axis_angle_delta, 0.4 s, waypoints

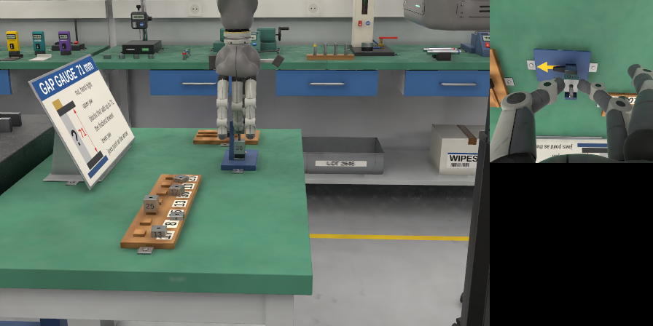R 521 -62 956, -1 1 -100, 2 100 1, 18, tips 0 -22 176, 30 95 176, 0 19 178, -30 95 176. Base. Camera 441 1365 1298, 5 -95 -30, -100 -5 -1

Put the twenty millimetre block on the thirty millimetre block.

position: 0.0 0.0 -1.8; rotation: -0.25 -0.96 0.13 0.2; gripper: 0.3; thumb: 0.0 1.5 -0.5; index: 0.0 0.0 0.0; middle: 0.0 -2.2 -0.9; ring: 0.0 0.0 0.0
base: 0.0 0.0 0.0
